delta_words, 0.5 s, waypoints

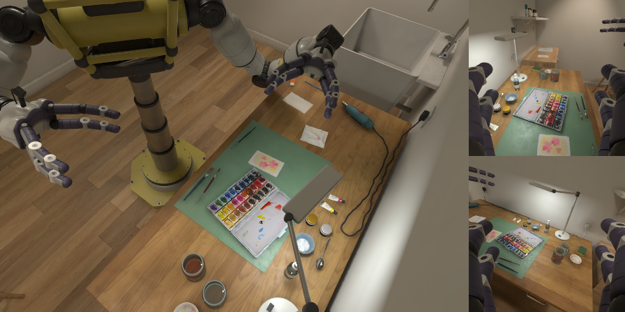R -389 638 468, 94 20 -28, -24 -21 -95, 202, tips 29 -117 235, 29 116 235, -29 116 235, -29 -116 235. L 254 698 744, -46 11 -88, -89 -3 46, 202, tips 29 117 235, 29 -117 234, -29 -117 234, -29 117 234. Camera 1085, 2 82 57, 100 -3 0

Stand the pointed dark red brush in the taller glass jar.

R right 1 up 1i500500500m500500500 L left 20 down 10 near 10 tipaway 0 close 18t500487500i500513500m500513500r500487500
